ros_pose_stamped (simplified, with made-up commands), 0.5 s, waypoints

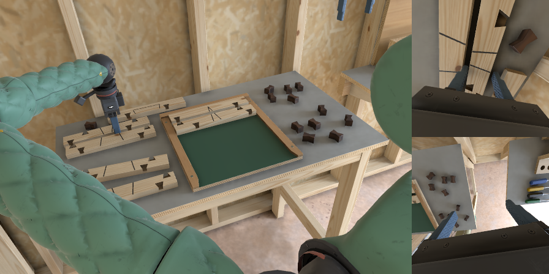R 743 -543 279, 0 0 -100, 0 -100 0, 110. L 914 270 21, 0 0 -100, 100 -9 0, 54. Camera -42 360 641, 73 -32 -61, -44 -90 -6
right_pose: {position: {x: 0.7435, y: -0.5427, z: 0.2787}, orientation: {x: -1.000, y: 0.000, z: 0.001, w: 0.001}}
right_gripper: {position: 0.1100}
left_pose: {position: {x: 0.9136, y: 0.2697, z: 0.0212}, orientation: {x: -0.739, y: -0.673, z: -0.001, w: 0.002}}
left_gripper: {position: 0.0544}

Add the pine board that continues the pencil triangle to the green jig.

right_pose: {position: {x: 0.7435, y: -0.5426, z: 0.2787}, orientation: {x: -1.000, y: 0.000, z: 0.001, w: 0.000}}
left_pose: {position: {x: 0.9136, y: 0.2695, z: 0.0177}, orientation: {x: -0.739, y: -0.673, z: -0.002, w: 0.000}}
